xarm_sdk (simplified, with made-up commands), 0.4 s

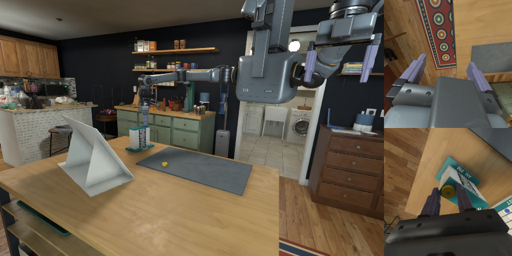R 430 -621 173, 0 0 -100, 55 83 0, 37. L 542 374 470, 0 0 -100, 0 -100 0, 94. Base. Camera 1086 425 432, -72 -66 -23, -68 73 5
right.set_servo_cartesian([430.1, -621.4, 173.1, 180.0, 0.2, 146.4])
right.set_gripper_position(339)
left.set_servo_cartesian([541.7, 373.8, 470.3, 180.0, -0.1, 0.0])
left.set_gripper_position(850)
base.move(0.0, 0.0, 0.0)

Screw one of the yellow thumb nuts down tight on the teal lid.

right.set_servo_cartesian([430.1, -621.0, 173.0, 180.4, 0.0, 198.3])
left.set_servo_cartesian([541.7, 373.8, 470.2, 180.0, 0.0, 0.0])
